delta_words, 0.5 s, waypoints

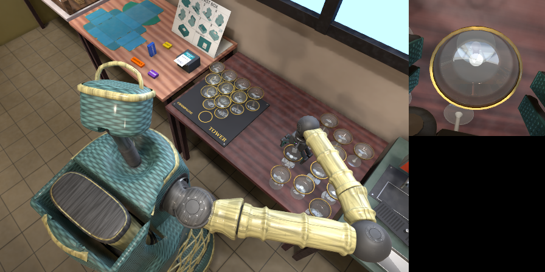R 399 1164 621, -1 100 0, -63 -1 77, 112. Base. Camera 1279, -3 85 53, 100 3 0

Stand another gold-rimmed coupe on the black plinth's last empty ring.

R down 17 near 1 tipaway 0 B500500500
